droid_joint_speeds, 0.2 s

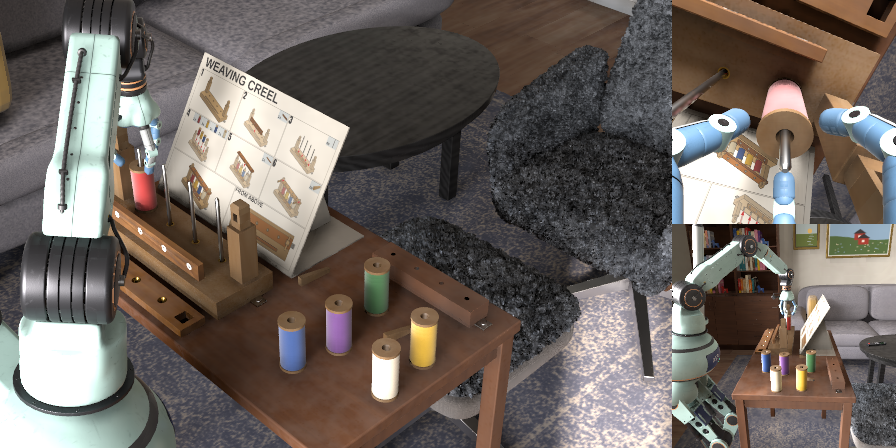R joints -51 45 73 -8 57 -27, 375 474 153, 0 0 -100, 16 99 0, 58, tips 0 -37 147, 32 19 146, -32 19 146. Torso joints 268. Base. Camera -518 -1058 1229, 55 60 -58, 74 -68 0

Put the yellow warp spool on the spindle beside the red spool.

[0.01, -0.29, -0.04, 0.03, 0.32, -0.07, 0.59, 0.000, 0.000, 0.000, 0.000, 0.000, 0.000, 0.000, 0.000, 0.000, 0.000, 0.000, 0.000, 0.00]
